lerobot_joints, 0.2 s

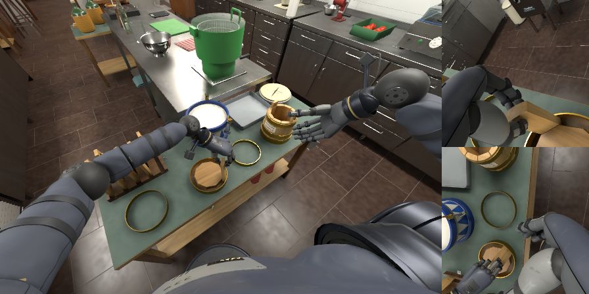R joints -24 71 39 130 -90 80 -48, 414 -320 1176, 40 80 -45, 15 -54 -83, 96, tips 15 -12 123, 21 106 124, 4 106 125, -13 107 122, -28 104 102. L joints 61 8 -81 70 97 -61 -62, 467 -114 943, -3 -7 -100, 36 93 -7, 13, tips 15 -33 124, 23 -61 125, 6 -60 125, -10 -43 56, -22 -42 51. Torso joints 826. Base. Head -14 53. Camera 121 -18 1529, 58 -15 -80, -24 -97 0
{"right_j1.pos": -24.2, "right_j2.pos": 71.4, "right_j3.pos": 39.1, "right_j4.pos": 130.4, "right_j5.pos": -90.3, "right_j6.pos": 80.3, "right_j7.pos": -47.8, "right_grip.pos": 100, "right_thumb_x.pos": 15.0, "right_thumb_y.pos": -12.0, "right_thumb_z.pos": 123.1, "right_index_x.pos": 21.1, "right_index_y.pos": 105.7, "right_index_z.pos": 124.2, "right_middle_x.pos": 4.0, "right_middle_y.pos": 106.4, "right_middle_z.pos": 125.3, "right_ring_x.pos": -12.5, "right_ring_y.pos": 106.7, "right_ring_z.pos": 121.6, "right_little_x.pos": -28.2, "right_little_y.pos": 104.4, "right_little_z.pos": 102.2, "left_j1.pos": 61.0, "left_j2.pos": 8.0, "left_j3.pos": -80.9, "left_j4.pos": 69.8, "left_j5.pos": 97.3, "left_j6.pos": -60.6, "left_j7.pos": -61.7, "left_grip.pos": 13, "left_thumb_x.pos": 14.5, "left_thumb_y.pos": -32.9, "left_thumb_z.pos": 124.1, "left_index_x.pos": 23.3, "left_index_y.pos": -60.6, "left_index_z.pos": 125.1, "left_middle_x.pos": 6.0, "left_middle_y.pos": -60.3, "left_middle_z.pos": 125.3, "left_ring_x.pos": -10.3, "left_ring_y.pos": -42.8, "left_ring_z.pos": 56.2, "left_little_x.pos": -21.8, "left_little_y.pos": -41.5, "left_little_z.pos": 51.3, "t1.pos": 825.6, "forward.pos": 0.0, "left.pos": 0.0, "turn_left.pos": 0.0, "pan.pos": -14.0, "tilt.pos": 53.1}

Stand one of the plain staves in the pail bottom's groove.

{"right_j1.pos": -24.2, "right_j2.pos": 71.4, "right_j3.pos": 39.1, "right_j4.pos": 130.4, "right_j5.pos": -90.2, "right_j6.pos": 80.3, "right_j7.pos": -47.8, "right_grip.pos": 100, "right_thumb_x.pos": 14.9, "right_thumb_y.pos": -12.0, "right_thumb_z.pos": 123.1, "right_index_x.pos": 21.1, "right_index_y.pos": 105.6, "right_index_z.pos": 124.3, "right_middle_x.pos": 3.9, "right_middle_y.pos": 106.3, "right_middle_z.pos": 125.3, "right_ring_x.pos": -12.6, "right_ring_y.pos": 106.7, "right_ring_z.pos": 121.6, "right_little_x.pos": -28.2, "right_little_y.pos": 104.3, "right_little_z.pos": 102.2, "left_j1.pos": 61.2, "left_j2.pos": 8.0, "left_j3.pos": -80.9, "left_j4.pos": 69.9, "left_j5.pos": 97.3, "left_j6.pos": -60.7, "left_j7.pos": -61.4, "left_grip.pos": 16, "left_thumb_x.pos": 14.5, "left_thumb_y.pos": -30.9, "left_thumb_z.pos": 124.1, "left_index_x.pos": 23.3, "left_index_y.pos": -62.6, "left_index_z.pos": 125.1, "left_middle_x.pos": 6.0, "left_middle_y.pos": -62.3, "left_middle_z.pos": 125.3, "left_ring_x.pos": -10.6, "left_ring_y.pos": -42.4, "left_ring_z.pos": 55.7, "left_little_x.pos": -21.1, "left_little_y.pos": -40.6, "left_little_z.pos": 52.0, "t1.pos": 825.5, "forward.pos": 0.0, "left.pos": 0.0, "turn_left.pos": 0.0, "pan.pos": -14.0, "tilt.pos": 53.1}
